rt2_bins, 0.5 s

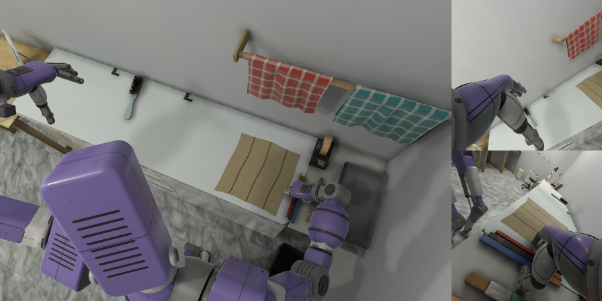R 439 -270 794, 0 0 -100, 2 100 0, 21, tips 17 22 106, 17 71 108, 6 45 65, -10 42 57. L 309 349 1402, 0 0 -100, -100 0 0, 96, tips 15 12 123, 21 -106 124, 4 -106 125, -13 -107 122. Base. Camera 144 -190 1965, 30 21 -93, 39 -92 -8

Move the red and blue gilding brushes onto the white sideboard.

0 128 128 133 128 128 128 241 128 128 128 128 128 128 128 128 128 128 128 128 128 128 128 128 128 128 0 128 128 128 128 128 128 128 128 128 128 128 128 128 128 128
